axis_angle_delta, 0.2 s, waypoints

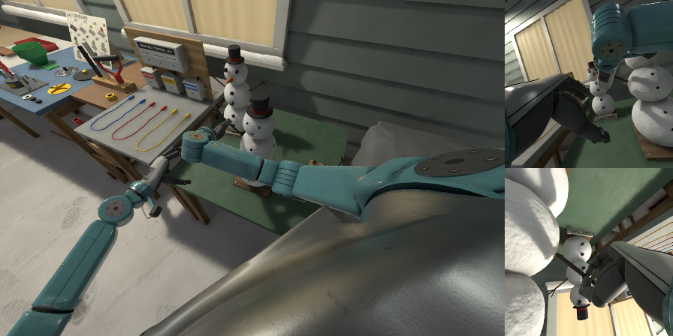R 594 -247 292, 39 -92 10, 60 17 -78, 0, tips 18 35 106, 19 53 108, 7 45 63. L 521 -37 238, 15 -74 -65, -67 40 -62, 85, tips 15 3 125, 21 -97 126, 4 -96 125. Base. Head -33 54. Camera 113 -40 702, 49 -32 -81, -55 -84 0

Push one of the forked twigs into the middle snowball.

right position: -0.8 -0.5 -0.9; rotation: -0.51 0.86 0.00 1.1; gripper: 0.0; thumb: 0.1 0.4 -0.2; index: 0.0 -0.4 -0.2; middle: 0.0 0.0 0.0
left position: 0.0 0.0 0.0; gripper: 8.5; thumb: -0.1 0.0 0.0; index: 0.0 -0.1 0.0; middle: 0.0 0.0 0.0
base: 0.0 0.0 0.0
head: 0.1 0.0
